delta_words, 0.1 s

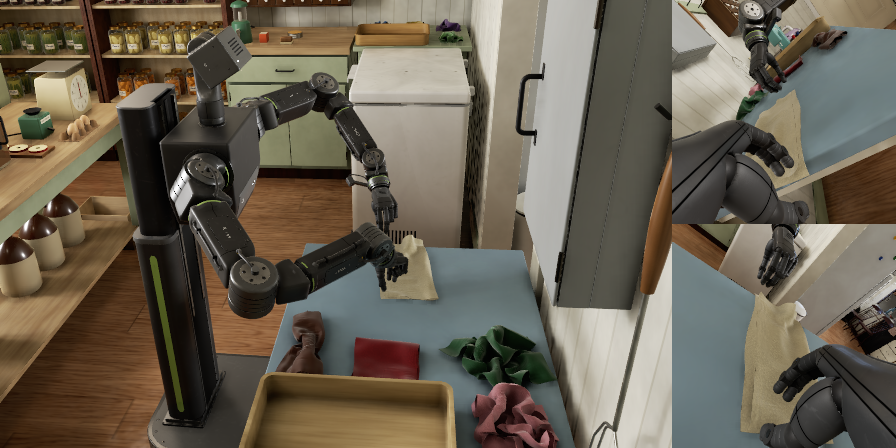R 100 872 1327, 3 100 6, 50 -7 86, 30, tips 12 18 105, 20 60 105, 5 61 105, -8 34 56, -18 33 49. L 103 887 1624, 5 97 -25, -18 25 95, 33, tips 12 -17 104, 20 -62 105, 6 -62 105, -9 -34 55, -18 -33 50. Base. Camera 1675, -1 47 88, 100 3 0

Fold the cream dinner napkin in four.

R up 12 tipaway 1 cw 1 close 1t500500500i500500500m500500500r500500500l500500499 L right 1 up 6 away 6 tipnear 5 tipright 1 open 1t500500500i500500500m500500500r500500500l500500499 B500500500
